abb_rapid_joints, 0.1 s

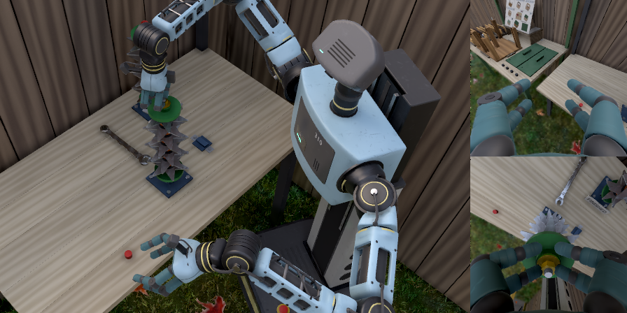R joints -28 135 37 99 129 -84 153, 457 -270 355, 0 1 -100, -50 -87 0, 14, tips 19 -15 109, 19 15 109, -19 15 109, -19 -16 109. L joints 69 63 -47 110 71 -58 109, 605 217 400, 78 -38 -50, -44 -90 0, 54, tips 19 35 131, 19 -35 131, -19 -35 131, -19 35 131. Torso joints 628. Base. Camera 656 730 1429, -25 -56 -79, -94 34 5
T_ROB_R: MoveAbsJ [-27.8,135.1,37.3,99.4,128.7,-84.4,152.6], vmax, fine, tool0;
T_ROB_R: g_MoveTo 14.4;
T_ROB_R: Set_thumb [18.6,-15.4,108.7];
T_ROB_R: Set_index [18.6,15.2,108.8];
T_ROB_R: Set_middle [-18.6,15.5,109.5];
T_ROB_R: Set_ring [-18.6,-16.2,109.2];
T_ROB_L: MoveAbsJ [68.7,62.8,-47.4,110.2,70.7,-57.6,108.8], vmax, fine, tool0;
T_ROB_L: g_MoveTo 53.9;
T_ROB_L: Set_thumb [18.6,35.3,130.9];
T_ROB_L: Set_index [18.6,-34.9,130.9];
T_ROB_L: Set_middle [-18.6,-35.2,131.0];
T_ROB_L: Set_ring [-18.6,35.2,131.1];
Set_torso [628.1];
Set_base [0.0,0.0,0.0];

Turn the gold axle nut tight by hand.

T_ROB_R: MoveAbsJ [-27.7,135.1,37.3,99.5,128.7,-84.5,153.0], vmax, fine, tool0;
T_ROB_R: Set_thumb [18.6,-15.6,108.8];
T_ROB_R: Set_index [18.6,15.4,109.0];
T_ROB_R: Set_middle [-18.6,11.6,106.5];
T_ROB_R: Set_ring [-18.6,-12.9,107.3];
T_ROB_L: MoveAbsJ [68.7,62.8,-47.4,110.2,70.8,-57.5,108.9], vmax, fine, tool0;
T_ROB_L: g_MoveTo 53.7;
T_ROB_L: Set_index [18.6,-35.0,130.8];
T_ROB_L: Set_middle [-18.6,-34.9,130.9];
T_ROB_L: Set_ring [-18.6,35.0,131.2];
Set_base [0.0,-0.1,0.0];
